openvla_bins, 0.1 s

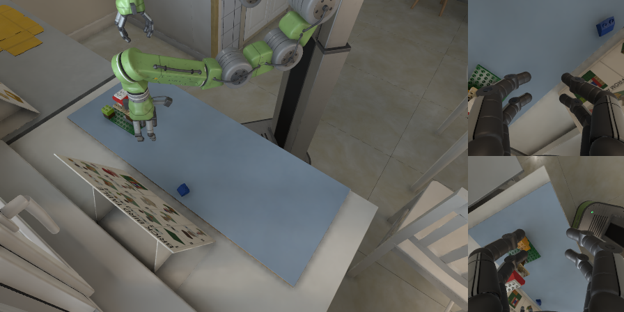R -367 -461 1133, -6 59 81, 89 -34 31, 59, tips 18 -38 146, 18 38 146, -18 38 146, -18 -38 146. L -279 -83 974, -6 59 81, 10 81 -58, 43, tips 18 30 146, 18 -30 147, -18 -30 147, -18 30 147. Base. Camera 919, 6 -58 -81

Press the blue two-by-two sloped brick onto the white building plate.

128 128 128 128 128 128 120 128 128 128 128 128 128 128 128 128 128 128 128 139 147 126 129 117 113 87 128 128 128 128 128 128 128 128 128 128 128 128 128 128 128
